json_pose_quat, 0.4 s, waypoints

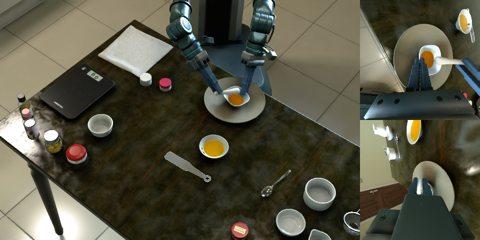R 745 -140 832, 62 48 -62, -50 -37 -79, 13. L 713 -39 781, 50 -25 -83, 40 -78 47, 2. Camera 1956 -384 2186, -63 6 -78, 10 100 0
{"right": {"position": [0.745, -0.140, 0.832], "rotation": [0.393, -0.805, 0.402, -0.192], "gripper": 0.013}, "left": {"position": [0.713, -0.039, 0.781], "rotation": [0.197, 0.920, 0.263, 0.214], "gripper": 0.002}}

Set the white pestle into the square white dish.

{"right": {"position": [0.741, -0.124, 0.810], "rotation": [0.329, -0.829, 0.408, -0.197], "gripper": 0.000}, "left": {"position": [0.713, -0.039, 0.779], "rotation": [0.195, 0.920, 0.265, 0.214], "gripper": 0.000}}
